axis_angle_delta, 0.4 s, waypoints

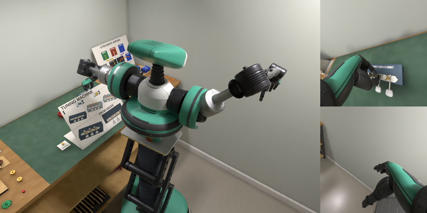R 390 -450 418, 0 0 -100, 100 0 0, 96, tips 15 -12 123, 21 106 124, 4 106 125, -13 107 122, -28 104 102. L 244 761 57, -1 0 -100, 46 -89 -1, 5, tips 14 -33 124, 16 -61 126, 7 -45 63, -10 -43 56, -22 -42 51. Base. Camera -763 -431 1092, 69 37 -62, 50 -86 5

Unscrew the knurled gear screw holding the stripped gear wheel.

right position: 0.1 -0.1 0.0
left position: -0.2 0.0 0.1; rotation: -0.02 0.01 -1.00 48.3; gripper: 0.8; thumb: 0.0 0.2 0.0; index: -0.1 -0.2 -0.1; middle: 0.0 -0.1 0.4; ring: 0.0 0.3 0.3; little: 0.1 0.2 0.3
